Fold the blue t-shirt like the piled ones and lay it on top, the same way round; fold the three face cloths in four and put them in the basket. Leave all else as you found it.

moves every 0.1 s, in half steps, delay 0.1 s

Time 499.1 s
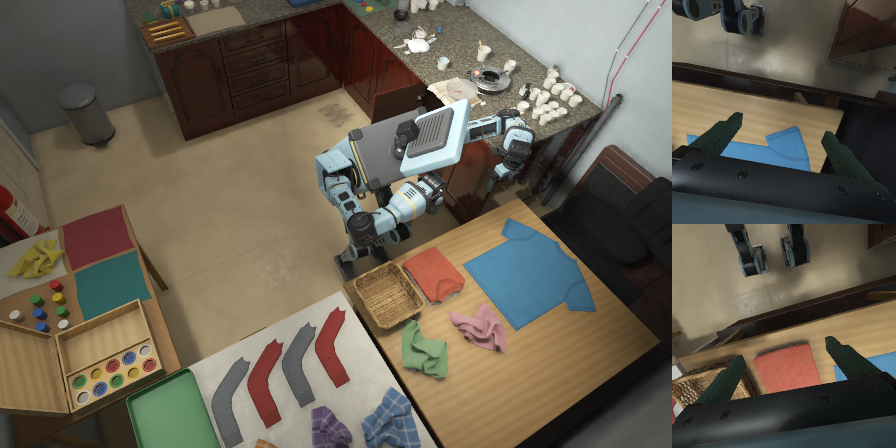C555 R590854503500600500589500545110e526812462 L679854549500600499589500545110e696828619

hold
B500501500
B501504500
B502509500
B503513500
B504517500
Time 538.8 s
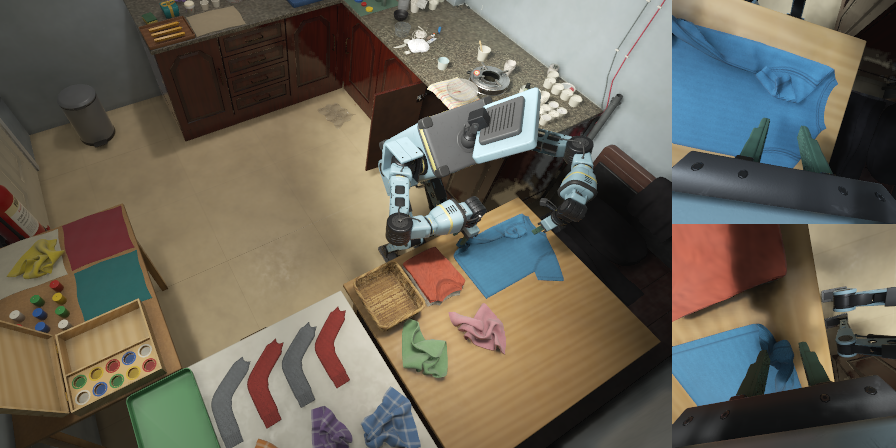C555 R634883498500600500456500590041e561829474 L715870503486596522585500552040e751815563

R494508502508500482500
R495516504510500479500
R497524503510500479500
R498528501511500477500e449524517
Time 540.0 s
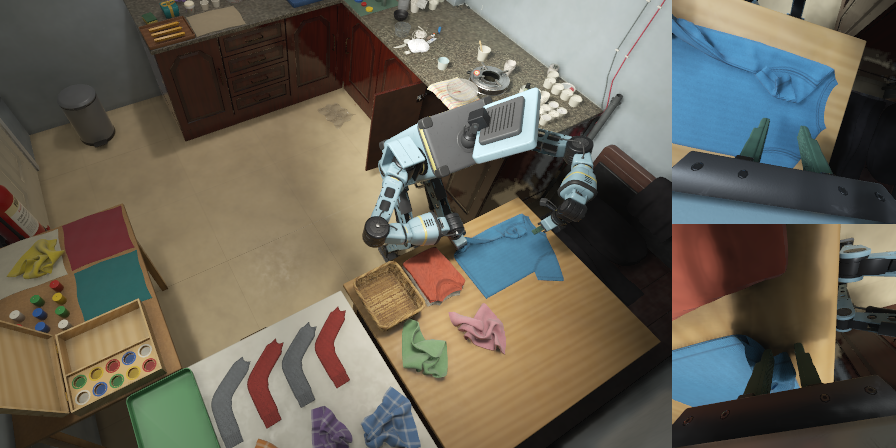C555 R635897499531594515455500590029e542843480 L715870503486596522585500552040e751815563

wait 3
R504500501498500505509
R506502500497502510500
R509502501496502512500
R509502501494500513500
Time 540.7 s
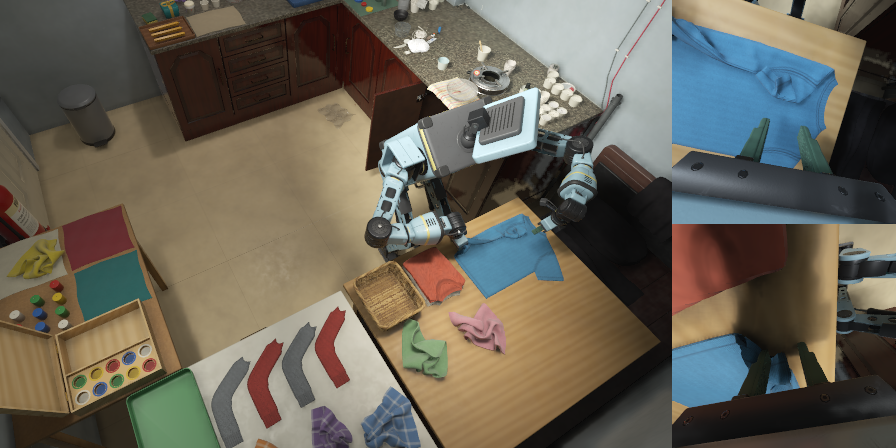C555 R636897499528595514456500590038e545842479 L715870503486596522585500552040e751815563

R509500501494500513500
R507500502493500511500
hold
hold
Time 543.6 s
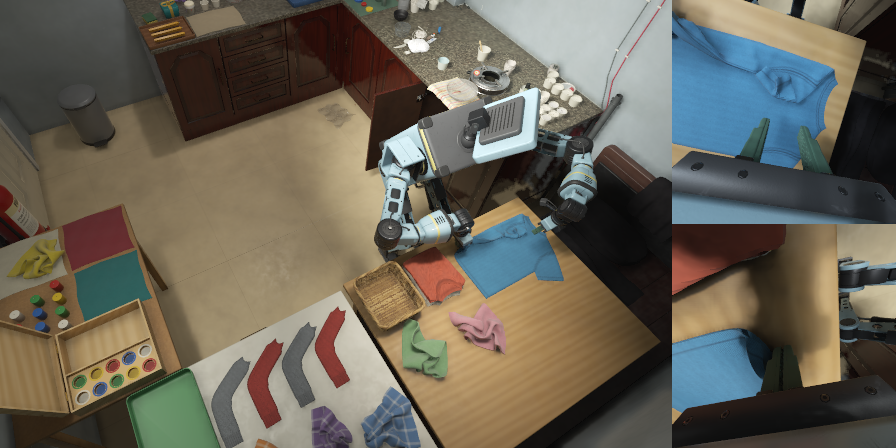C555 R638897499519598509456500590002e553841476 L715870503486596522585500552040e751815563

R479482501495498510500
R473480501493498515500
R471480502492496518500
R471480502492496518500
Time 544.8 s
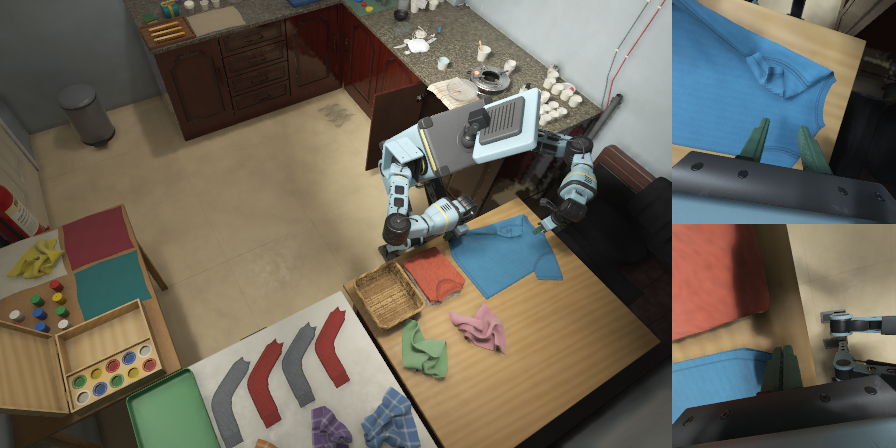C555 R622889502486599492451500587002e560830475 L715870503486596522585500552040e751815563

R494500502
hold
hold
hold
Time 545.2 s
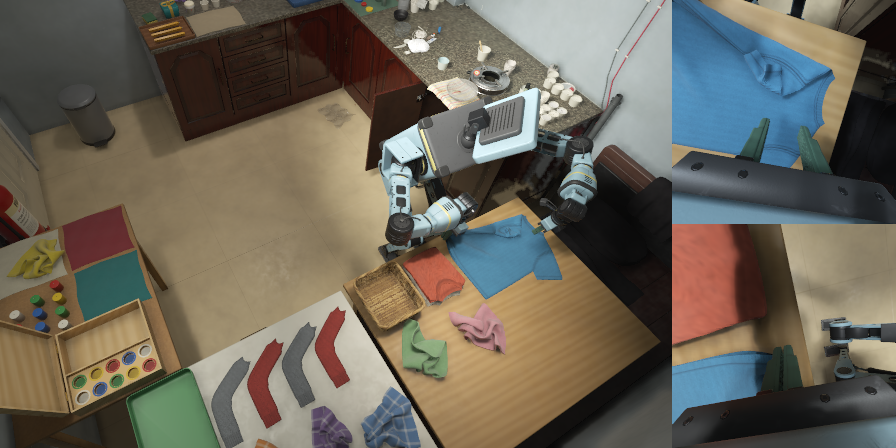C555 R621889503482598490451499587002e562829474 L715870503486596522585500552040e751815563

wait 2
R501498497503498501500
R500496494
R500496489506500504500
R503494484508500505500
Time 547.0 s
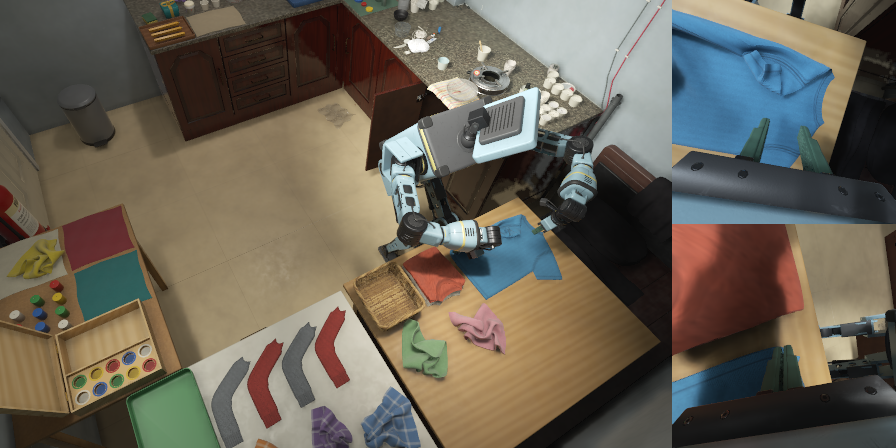C555 R628888486461588528461457581002e573827474 L715870503486596522585500552040e751815563

R511520479519504510500e539504501
R512520481516504509500e539510503 Le496492499
R511522483514504510500e535518502
R508520486514502508500e533514503
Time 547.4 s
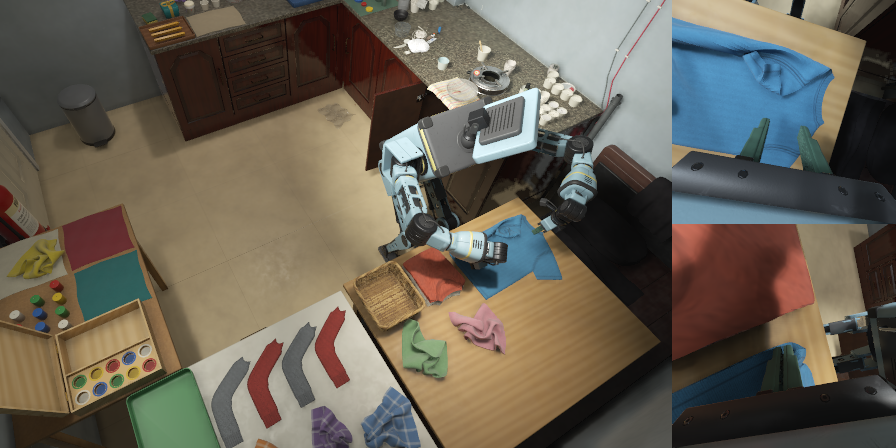C555 R631892481455580541468443576002e582829474 L715871503486596522585500552040e750814563

R505518490510502505500e529506502
R504512494506502504500e520498503
hold
hold
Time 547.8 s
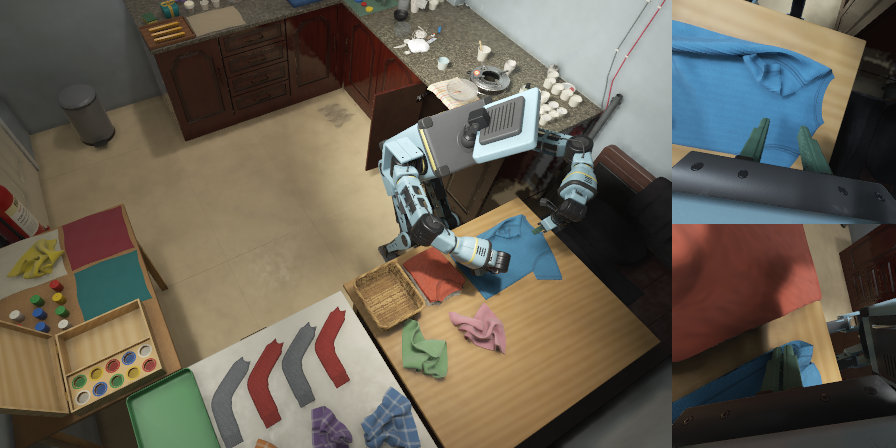C555 R632895479453575546471437572002e588830475 L715871503486596522585500552040e750814563

R499500498
hold
hold
R504502499503500501500
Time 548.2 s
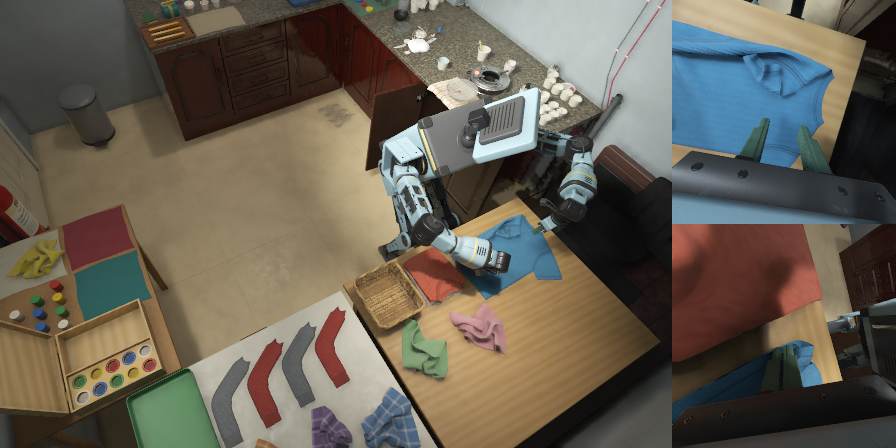C555 R632895479453575546471438573002e588830475 L715870503486596522585500552040e750814563

R507504495505502502500
R511504494505502502500
R511504494505502502500
hold
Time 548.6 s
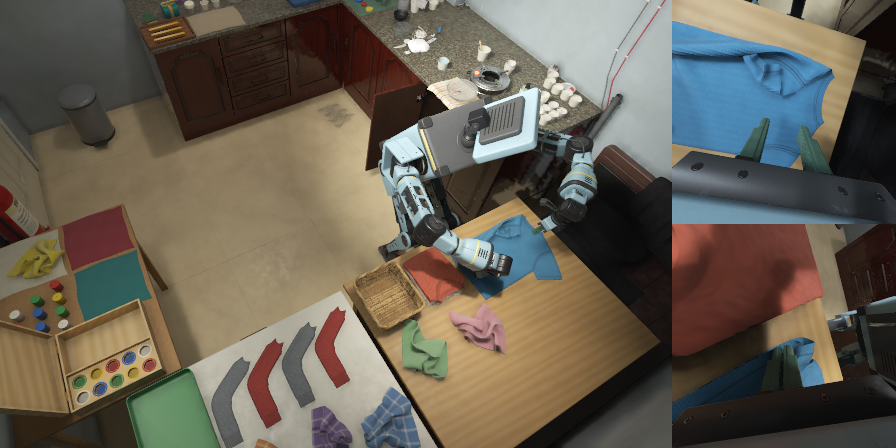C555 R634896478452573549473435571002e590832475 L715870503486596522585500552040e750814563

hold
hold
hold
hold
R499500498500500500510
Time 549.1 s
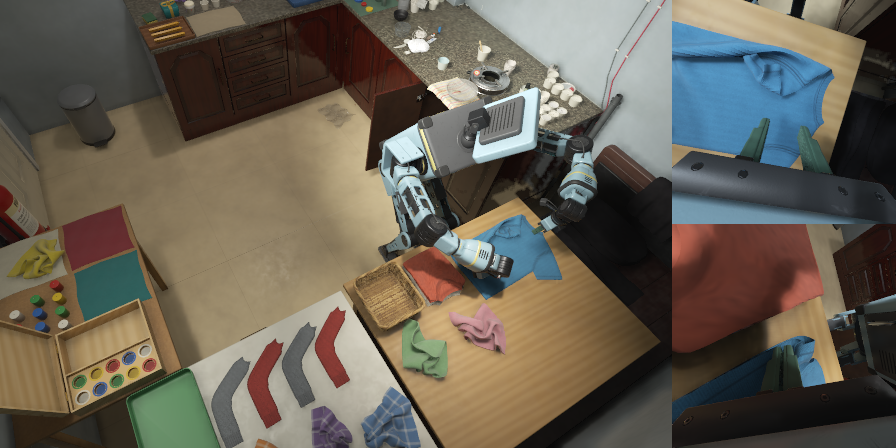C555 R634896478452572550474434571002e592833476 L715870503486596522585500552040e750814563

R499500498500500500518
R499500498
R499502496
R498500494500498500500
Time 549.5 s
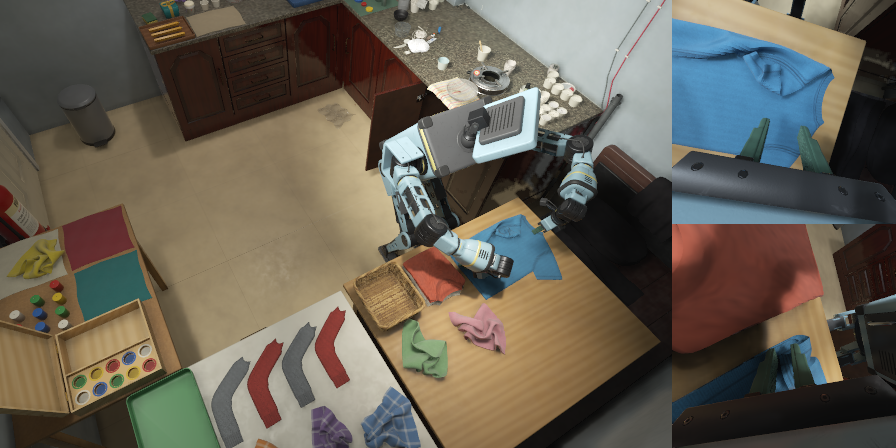C555 R634896477452572550474434571020e592833475 L715870503486596522585500552040e750814563

R497498491497498499508
R494488483492498490500
R489480474488498483500
R488468466484496480500
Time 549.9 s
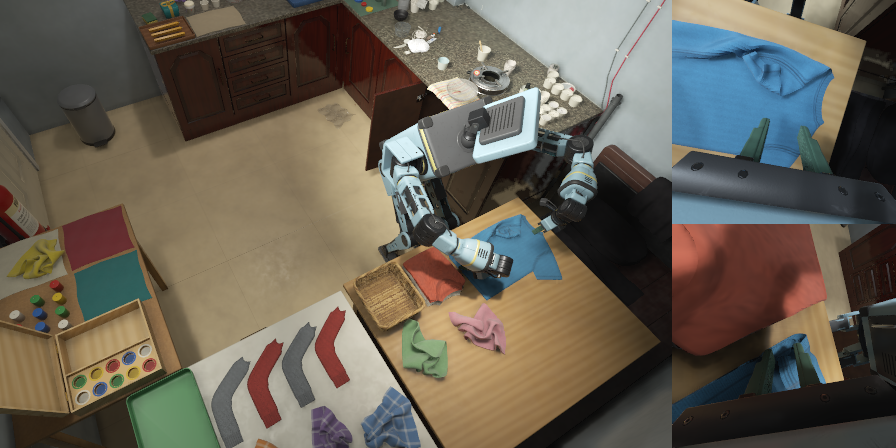C555 R633894475455576546470438572028e590831475 L715871503486596522585500552040e750814563

R493462464484496480500
R502462465484498478500
R510468469482500475500e460470502
R514470469482500473500e463472503
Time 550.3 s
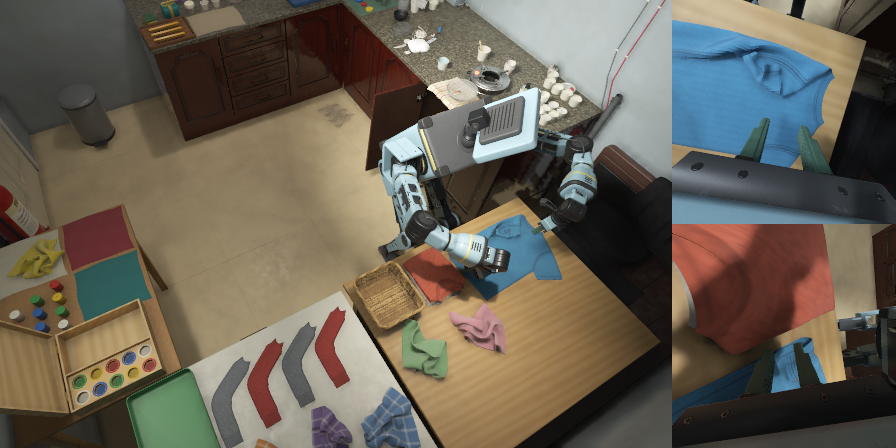C555 R633886467467588536459453578028e581825474 L715870503486596522585500552040e750814563

R516472469482500473500e463480503
R519474470483500472500e463486503
R520474467483500472500e465486504
R522476466482500473500e472486504
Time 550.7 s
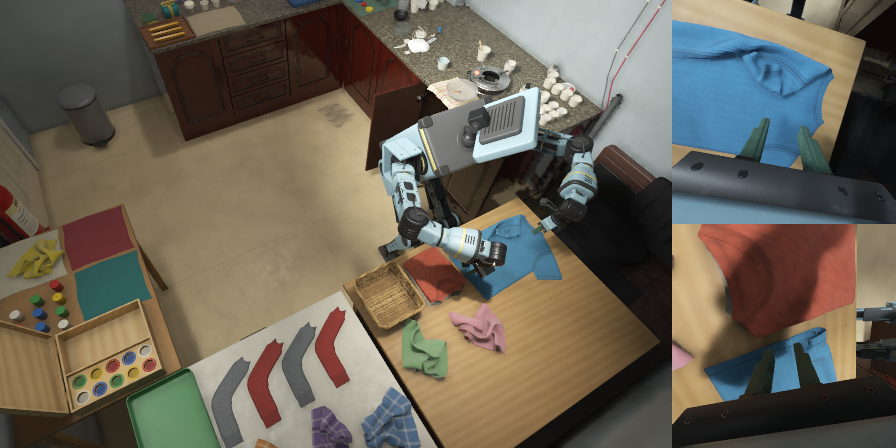C555 R636880460487596523451473583028e573820475 L715870503486596522585500552040e750814563

R523478468482500475500
R524478472485500476500 L500498500
R521486475488502479500
R518490480490500484500
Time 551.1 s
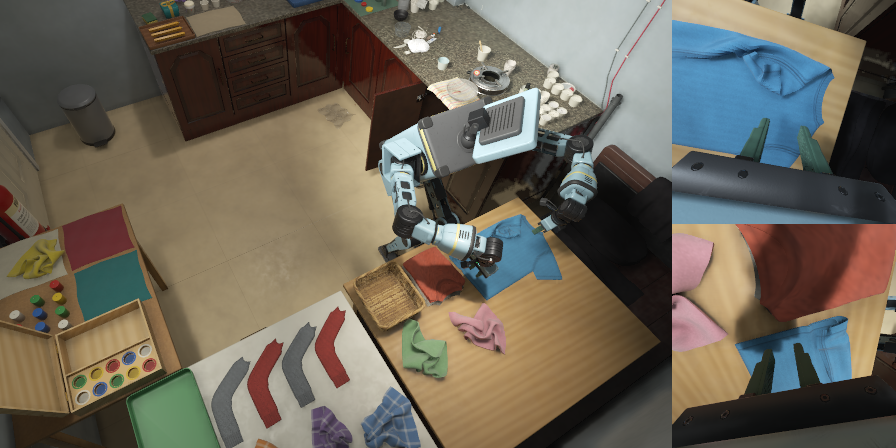C555 R641876454505599512448493585028e568818476 L715870503486596522585500552040e750814563

R512494487492500490500
R506496493
hold
hold
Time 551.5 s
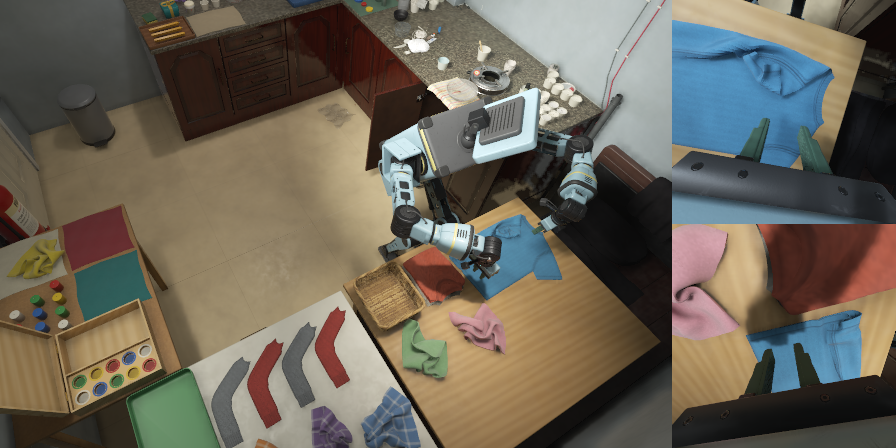C555 R644874451512599507448500585028e566818476 L715870503486596522585500552040e750814563

hold
L491500510497500497500
L478500521492500495497
L467500531486500492500
L458502537484500491500
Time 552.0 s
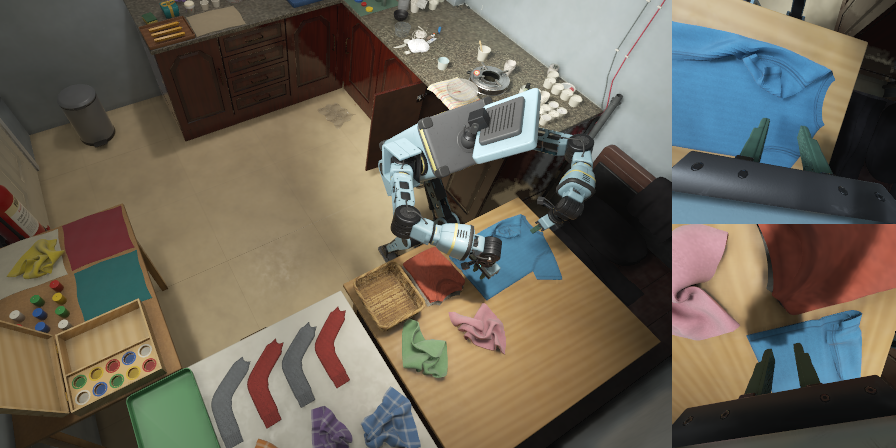C555 R644874451512599507448500585028e566818476 L712871506488597520585500552038e751813565

L452504539481500488500
L450508539478500487500
L455512534476500486500
L459514528476500486497e495472508
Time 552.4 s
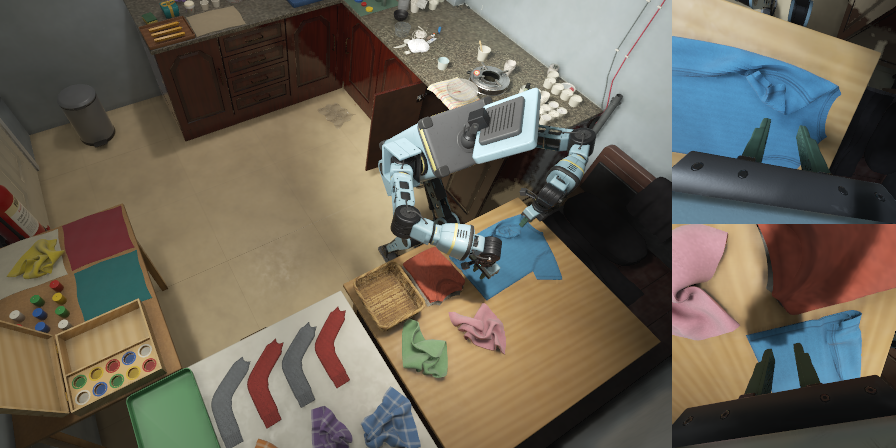C555 R644874451512599507448500585028e566818476 L703872514497600506585499552037e753810570

L464516524476498486500e490474502
R500500500499500498500 L468518518476498486500e486482492
L473522512476500486500
L477524508476500486500e486500480
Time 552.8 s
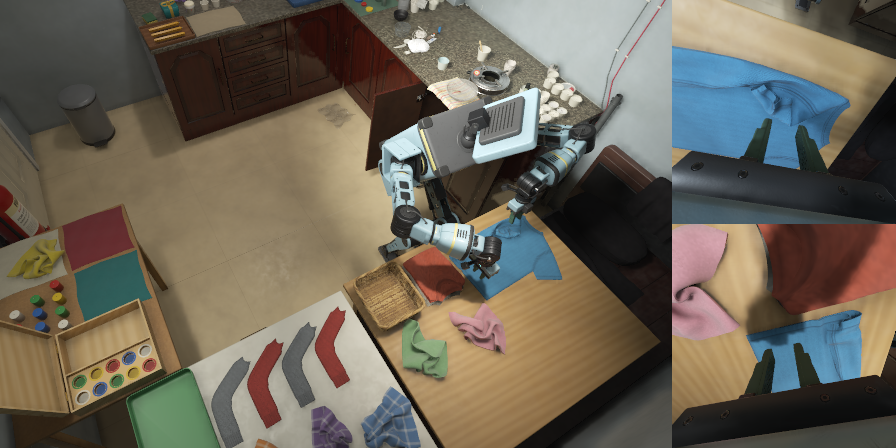C555 R644874451512599507448500585028e566818476 L695876519509599487585499553034e751805570

L482526504476500486500e484506474
L485526501476500486497
L489530500476500486500
L494534496478500487500
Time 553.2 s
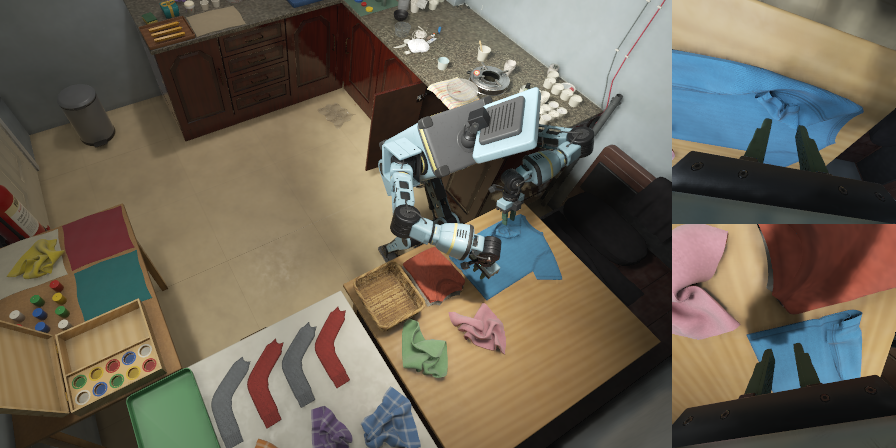C555 R644874451512599507448501585028e565818476 L691881520520593469585499553032e748805565

L499540485481500490500
L505546479486500492500
L508540480491500493500e489524476
L507530485494500496500e490516484
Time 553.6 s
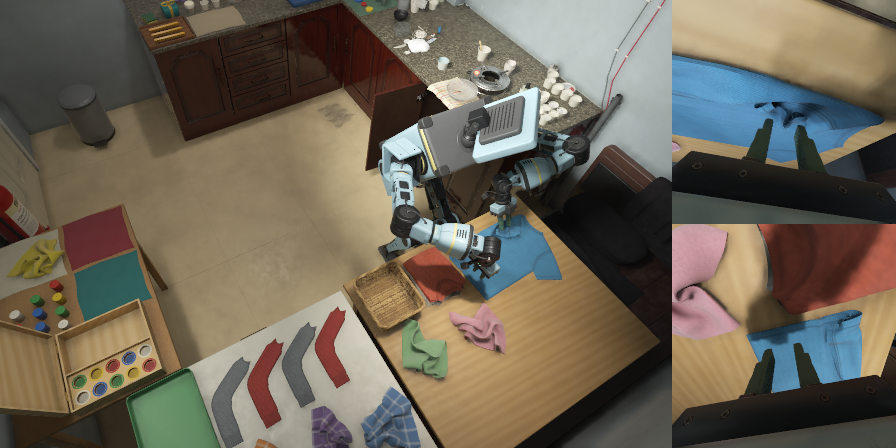C555 R644874451512599507448500585028e565818476 L690890518527586457585500553031e744810557

L503516490495500498500
L501504497497500499497
L500500500500500500509
hold
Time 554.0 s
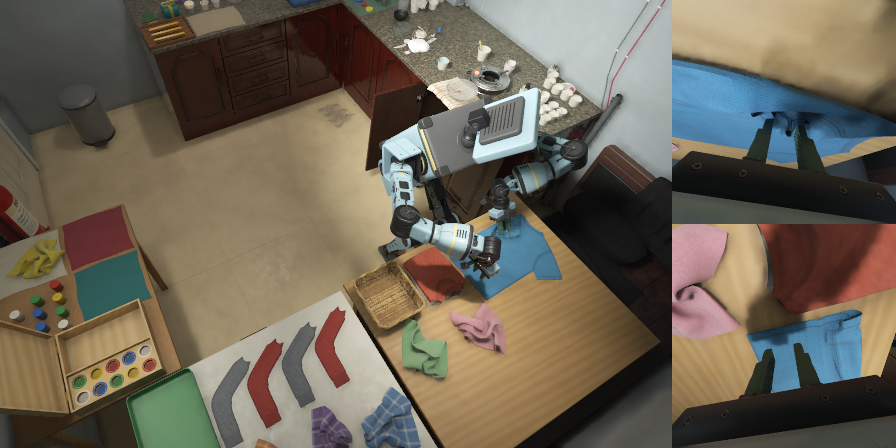C555 R644874451512599507448500585028e565818476 L691894516529584454585500553028e742812555

L500500500
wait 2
L504502501500500500495
L506506500500500500490
L506506500500500500490
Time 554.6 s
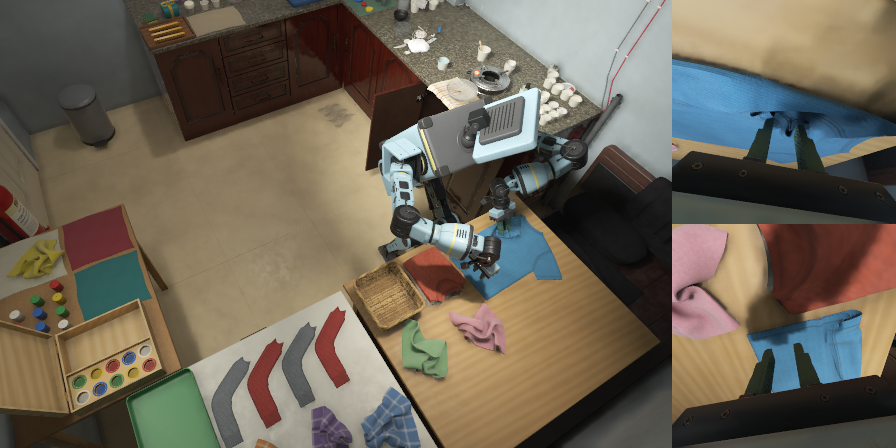C555 R644874451512599507448500585028e565818476 L692894516529584454585500553025e743812555

hold
L500500500500500500503
L499500498500500500492
L500500500500500500491
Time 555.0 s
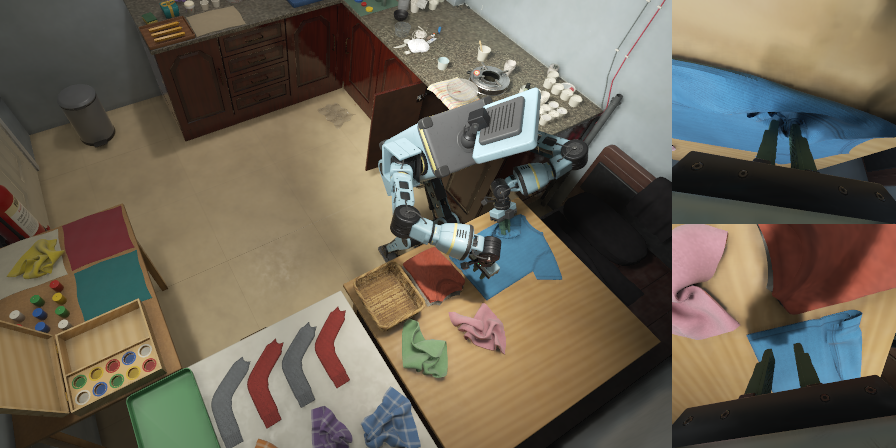C555 R644874451512599507448500585028e565818476 L692895515529584454585500553018e743813556

L500502500
hold
L500500500
L500500500500500500495
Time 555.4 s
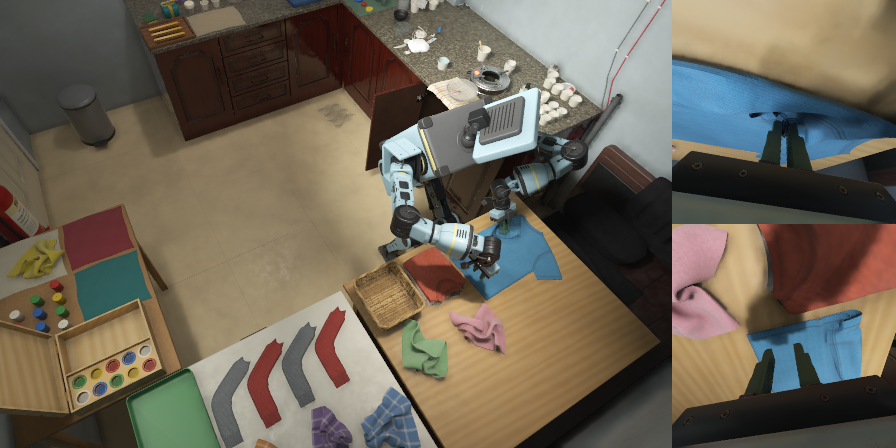C555 R644874451512599507448500585028e565818476 L692895515529584454585500553009e743813555

hold
L500500500
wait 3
L500496500503502501500
L500492500506502504500
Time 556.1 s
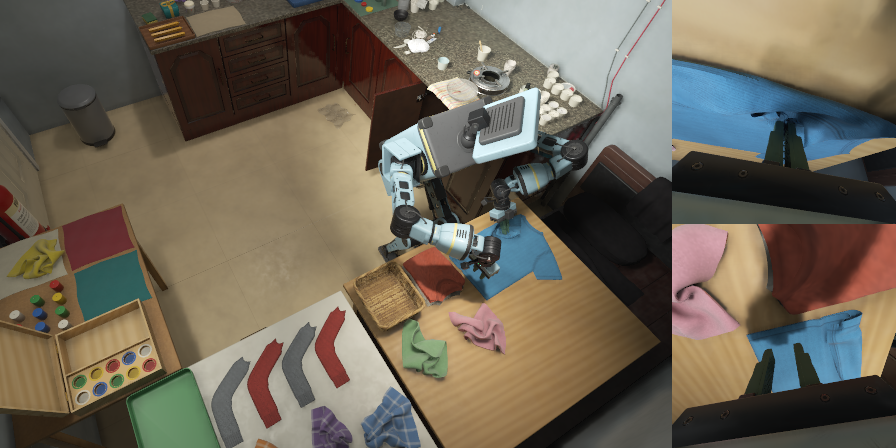C555 R644874451512599507448500585028e565818476 L692895515529584454585500553004e743813555

L502488499510502505500
L504486499513504506500
L503480497514504508500
L503478497517504511500
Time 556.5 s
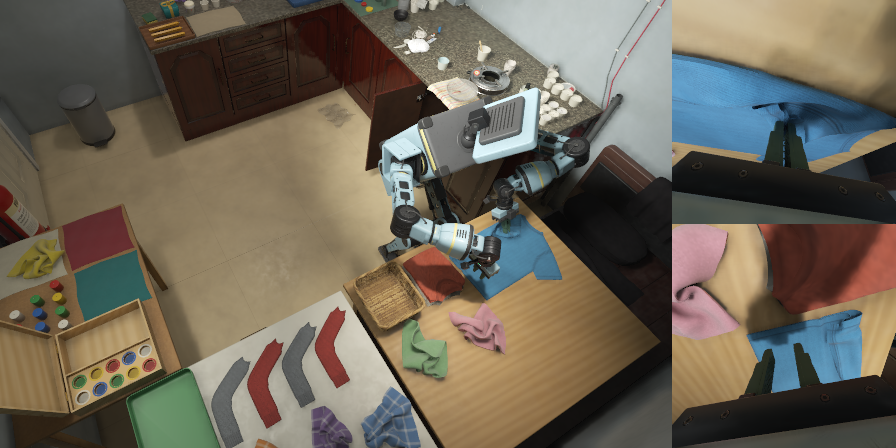C555 R644874451512599507448500585028e565818476 L693892515525588459586499551004e745811558

L503478497521506511500e513484523
L505478496524506513500e512488521
L506482493522506513500e513496519
L506486493522508513500e511502513
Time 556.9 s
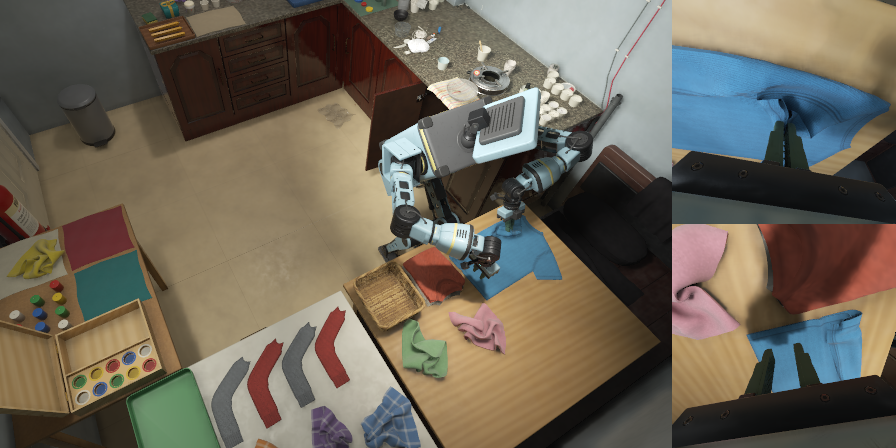C555 R644874451512599507448501585028e565818476 L693888515516595472588499548004e748808564

L506490493526508512500
L508494493528508513500
L508498493530510512500
L510500492533510514500
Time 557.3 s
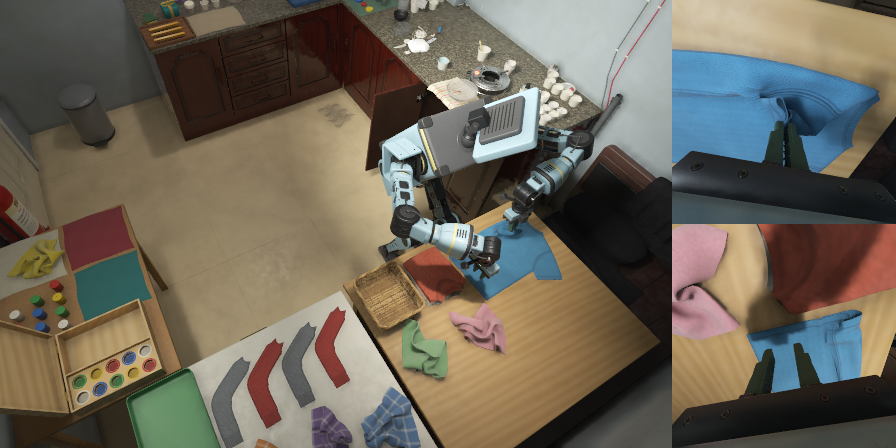C555 R644874451512599507448501585028e565818476 L695885513506599489590500543004e750810565

L509498490535510513500
L511500490535512513500
L510500488534512511500
L510500488534512511500
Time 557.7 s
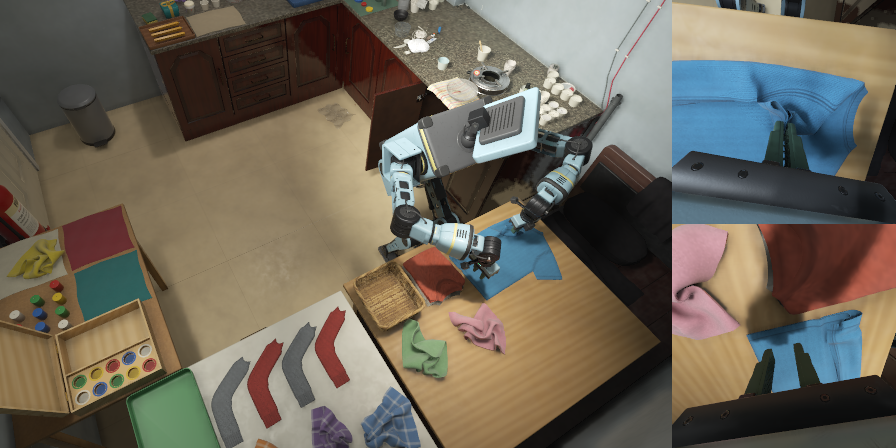C555 R644874451512599507448500585028e565818476 L697885511495599514594499535004e749815561

L511500490534510511500
L510502492533510509500e468518465
L510504492532512507500
L507508491532512505500
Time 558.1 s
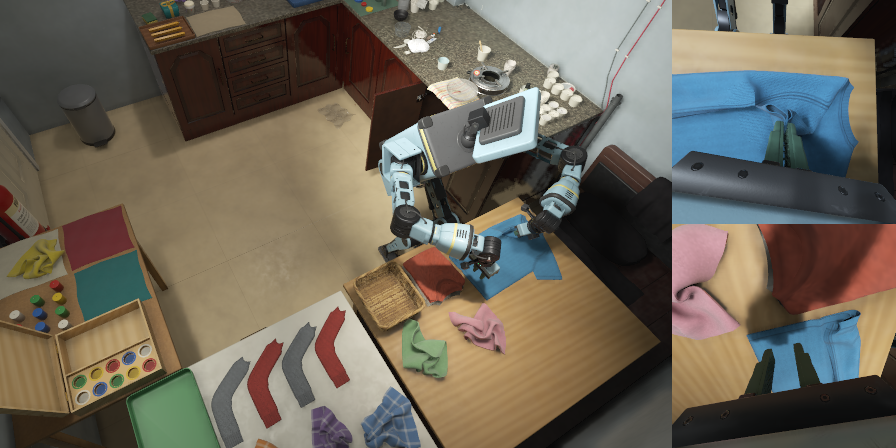C555 R644874451512599507448500585028e565818476 L699885508489591539596500527004e743820553

L507512491530510506500
L508514493529510504500
L508516493529512504500
L506516493527510503500e446528464
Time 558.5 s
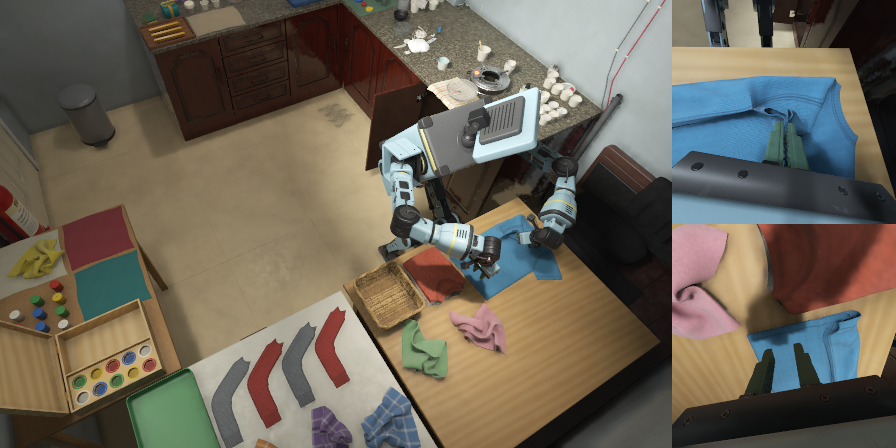C555 R644874451512599507448500585028e565818476 L701887506489579560598499519004e734827544

L505514496522508503500e449512470
L503510497518508502500e451504475
L503508497513506502500e454498479
L503506497507504502500e464492483
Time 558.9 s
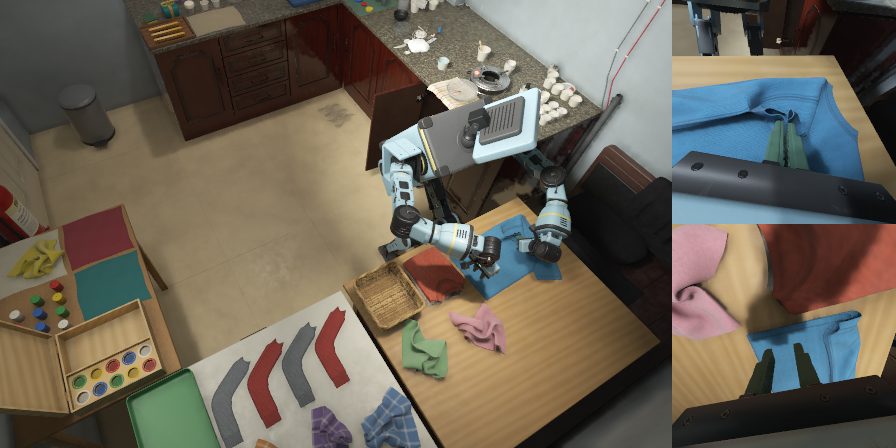C555 R644874451512599507448500585028e565818476 L702890505491567574599499512004e723831537

L501502497503502501500
hold
hold
hold
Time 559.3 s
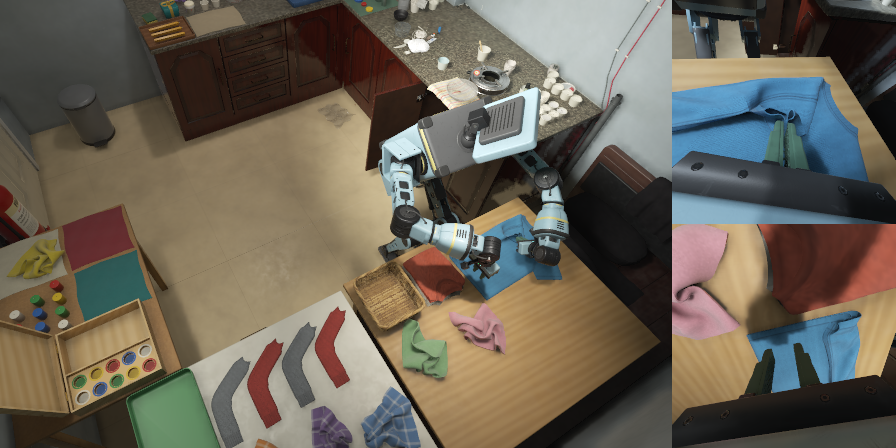C555 R644874451512599507448500585028e565818476 L702891505492564576599500511004e718831535

hold
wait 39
L501502496504502501500e471496489
L503502490e453492483
L502500489502504499500e454492485
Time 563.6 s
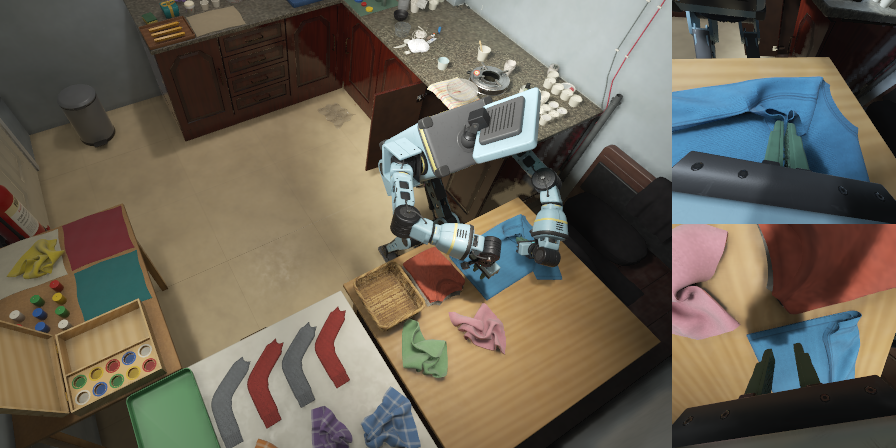C555 R644874452512599507448500585028e565818476 L703891504492563577599500510004e716830534

L503498490e467494491
L501500496500502500500e482498496
hold
hold
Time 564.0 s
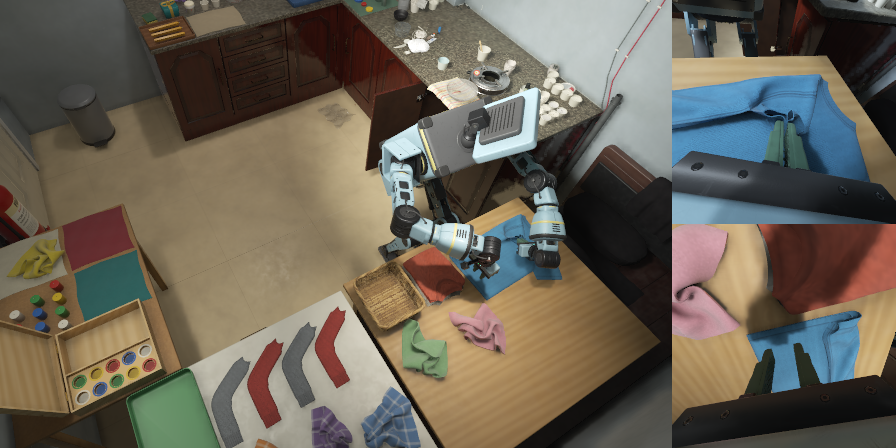C555 R644874451512599507448500585028e565818476 L703891503493563578600500509004e709829532

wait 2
L501500496498498501500
L504500492494498500500
L505502490491496499500
L506500487489494498500e517492506
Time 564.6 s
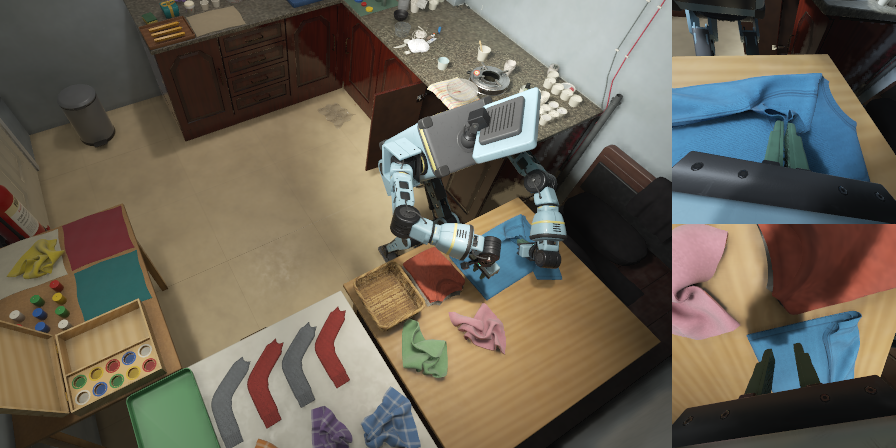C555 R644874451512599507448500585028e565818476 L703891502493564576600500510004e709829532

L505500485487494498500e522492507
L505500485487494498500e521494505
L505502485487494498500
L506502487487494500500
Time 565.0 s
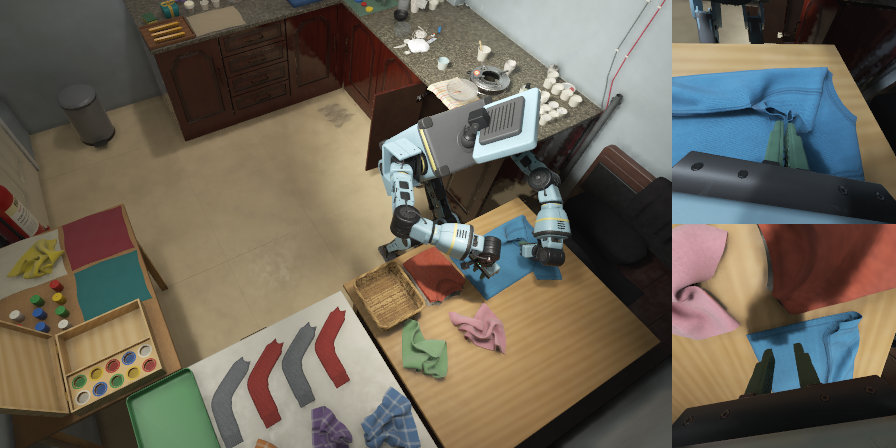C555 R644874451512599507448500585028e565818476 L704891499490571570599500514004e713828534

L504502488489496500500
L503502490493496498500e512502504
L502500495e510504505
Le503500503
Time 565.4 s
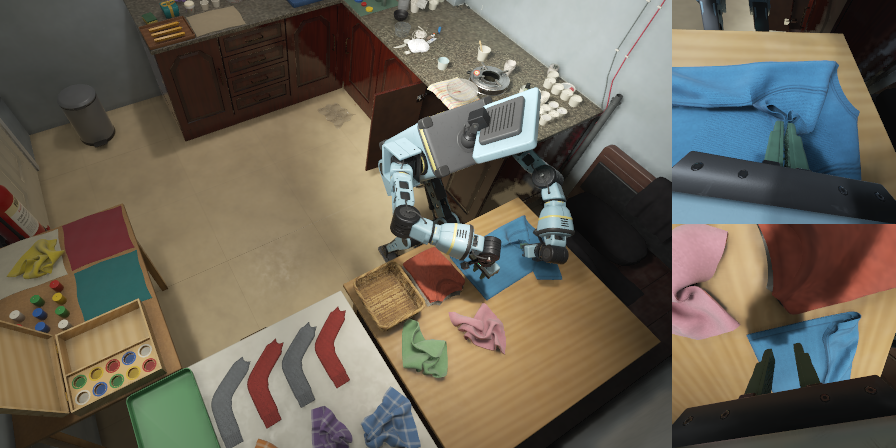C555 R644874451512599507448500585028e565818476 L705891496489576564598500518004e716826535

hold
hold
hold
hold
L498500505
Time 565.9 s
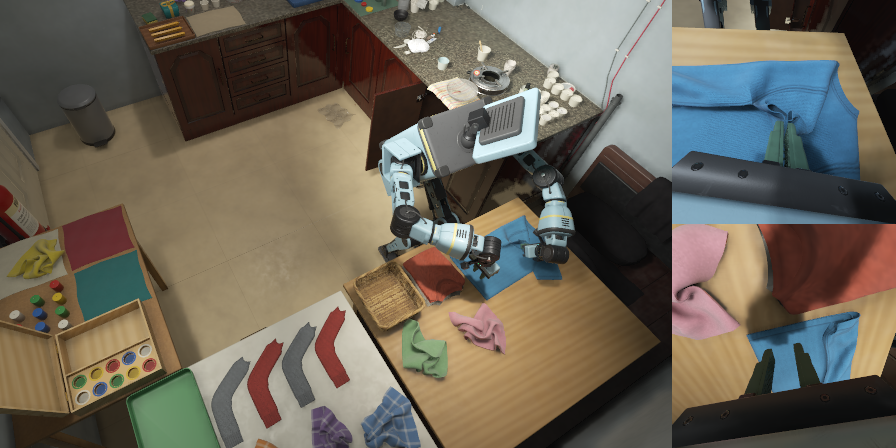C555 R644874451512599507448500585028e565818476 L705891496488576563598500518004e716826535

L494502513
L491502516503500501500e518496508
L490500519e522498509
L490502521503500501500e522498509
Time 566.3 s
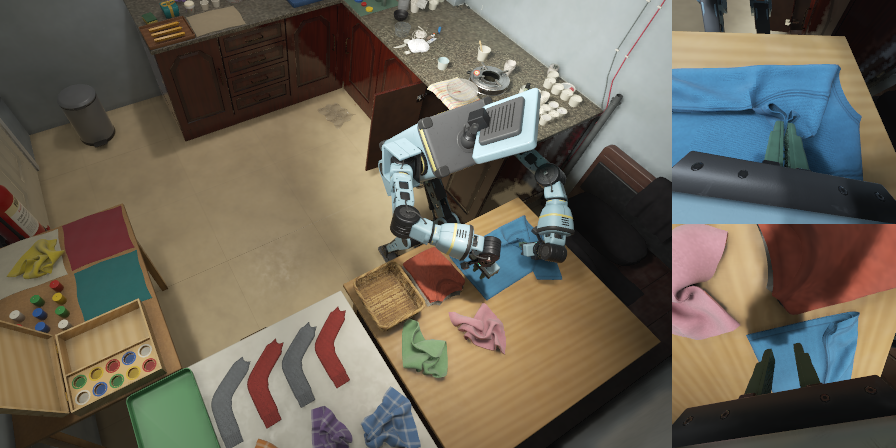C555 R644874451512599507448500585028e565819476 L704892499488576564598500518004e718825536

L492500518503500501500e518498508
L492502518e515498507
L492500514e515500505
hold
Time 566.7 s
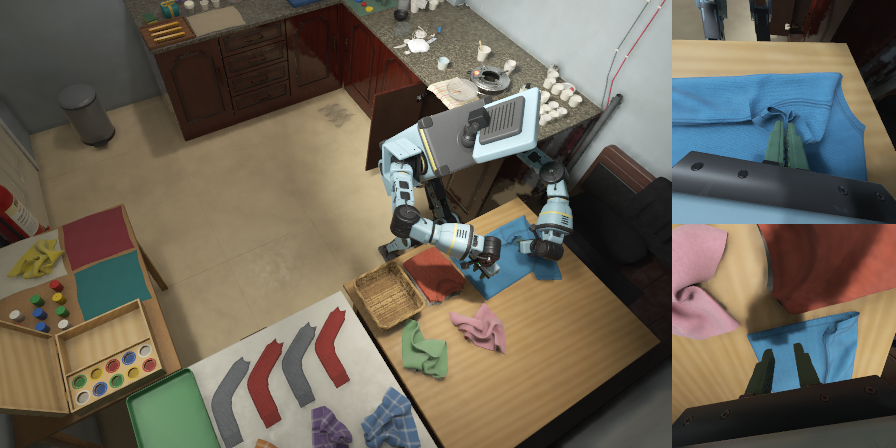C555 R644874451512599507448500585028e565818476 L702892503488575565598500518004e722824538

L499502503
hold
hold
hold
L500500500502500499511
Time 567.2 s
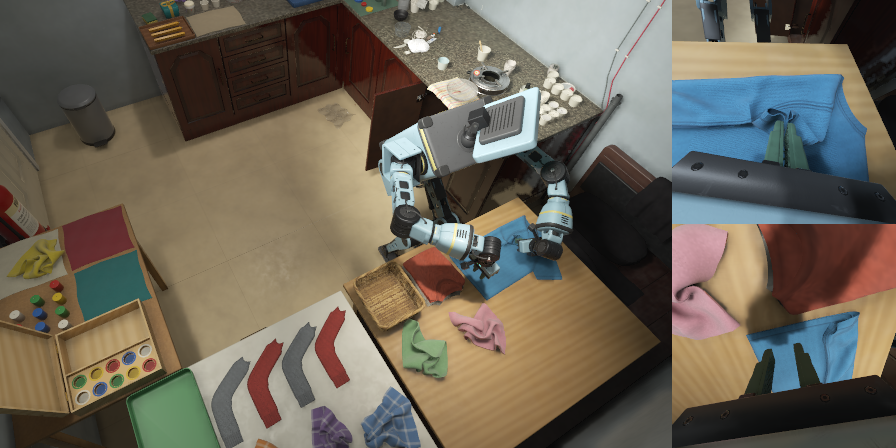C555 R644874451512599507448500585028e565818476 L701892503488575565598500518004e724825538

L500500500502500499526e503508501
L502500499
L503500497500500500507
L504498494497500499500
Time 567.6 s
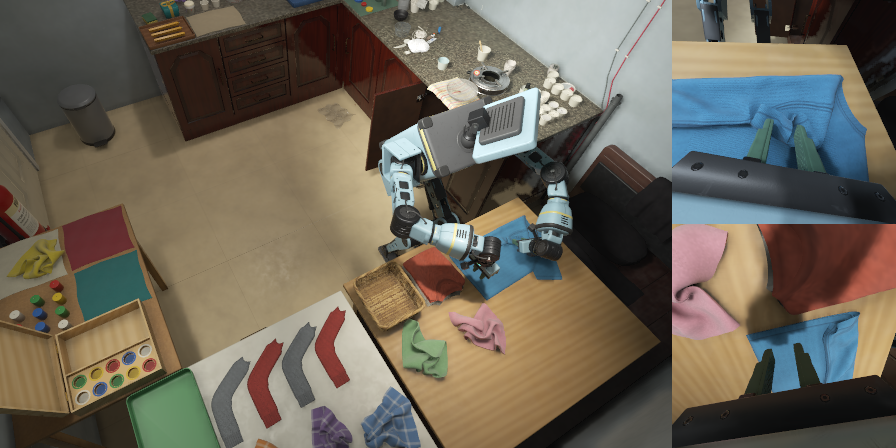C555 R644874451512599507448500585028e565819476 L702892503488574566598500518030e724826538

L504496492495500498500
L508488486490498497500
L509480484487496498500
L509474488482494498500
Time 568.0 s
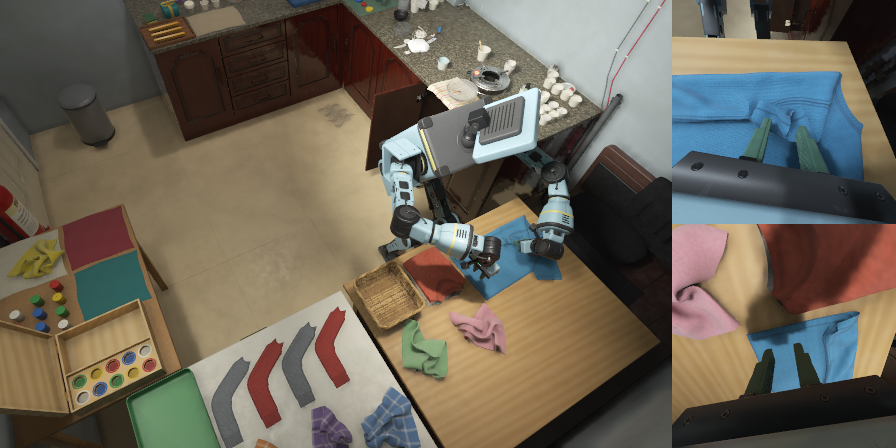C555 R644874451512599507448500585028e565818476 L703891501489577563598499519035e724825539

L506474498480494497500
L503474509479496495500
L502474516479496495500e547462542
L500476517482496496500e545472541
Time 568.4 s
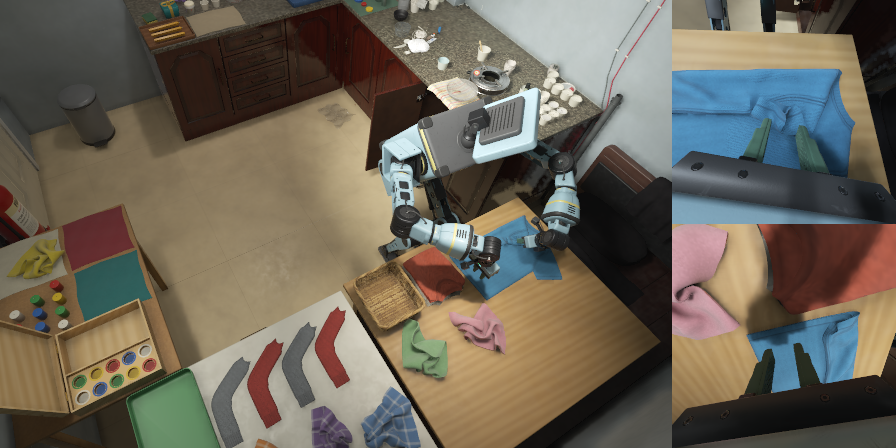C555 R644874451512599507448500585028e565818476 L704885501489585551597499522035e730816544

L501482515486498497500
L499490509493498498500
hold
hold
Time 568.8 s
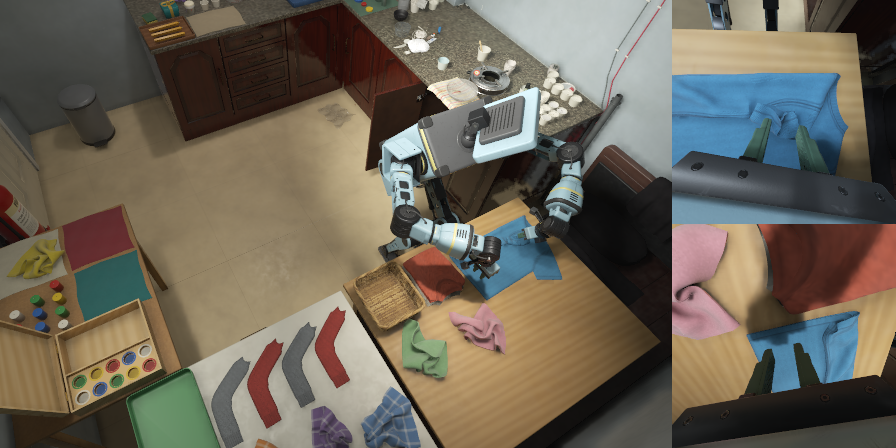C555 R644874452512599507448500585028e565818476 L704881504490591541597499524035e737811551

hold
L503500501498504501503
L503500503496510501504
L503500503494514502500
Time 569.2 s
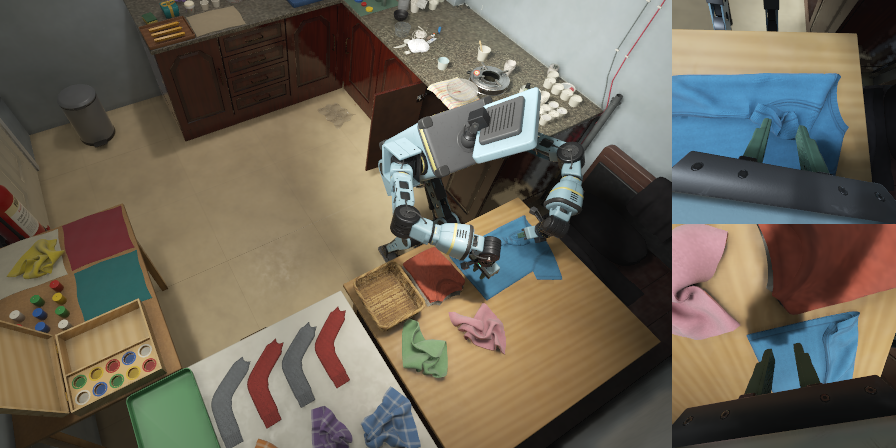C555 R644874451512599507448500585028e565818476 L704881504490591541597500524035e737811551

L504500505494518502503
L507500506492522503500
L509502507491526503500
L510502509491530503500
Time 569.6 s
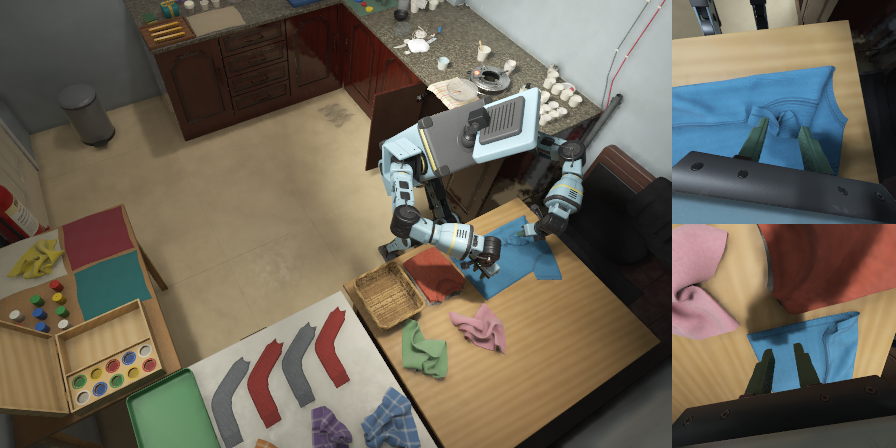C555 R644874451512599507448500585028e565818476 L705881505494592538599502511042e739810553

L510502509491532503504e512490517
L510502511489530504500
R500500500 L510502511489530504503
L510502511491532503500
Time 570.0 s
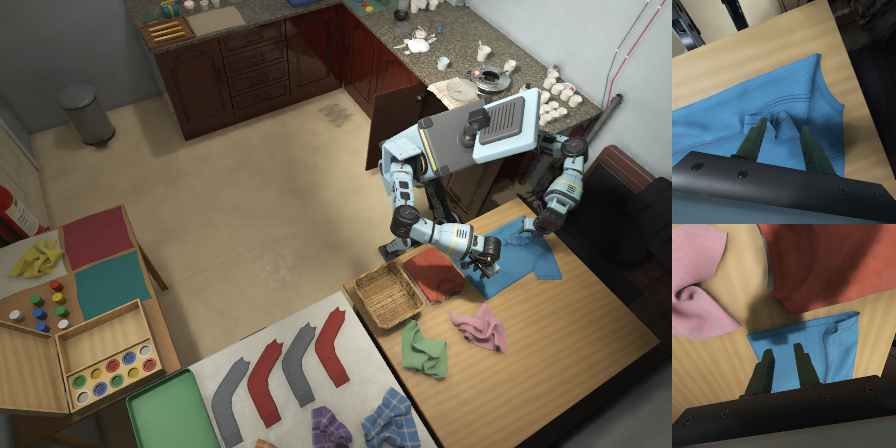C555 R644874451512599507448500585028e565818476 L707882507499595531599505488046e742809557

L510504511491532503500
L510506511489530504500
L513506512489530504504e520496525
L513506512489530504500
